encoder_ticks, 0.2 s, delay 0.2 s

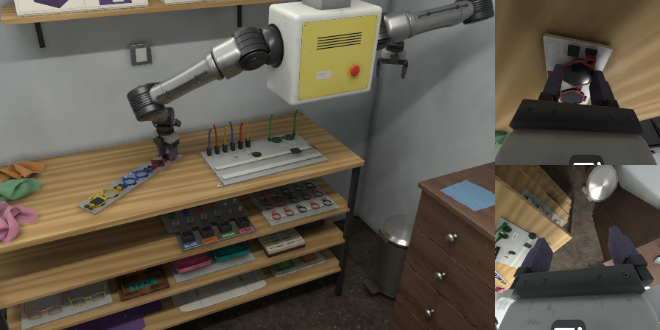R joints 53 111 -79 129 85 -64 56, 241 -520 306, 0 0 -100, -57 -82 0, 94. L joints 36 57 -72 84 63 -59 -27, 441 417 31, 2 -2 -100, -84 -54 -1, 47. Torso joints 498. Base. Camera -1198 810 959, 78 -36 -51, -42 -91 0
2650,3314,1153,3521,3015,1323,2680,94,2463,2696,1232,3007,2769,1379,1737,47,498,0,0,2048

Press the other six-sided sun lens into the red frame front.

2650,3314,1153,3521,3015,1323,2680,94,2467,2703,1224,3036,2745,1342,1771,47,498,0,0,2048
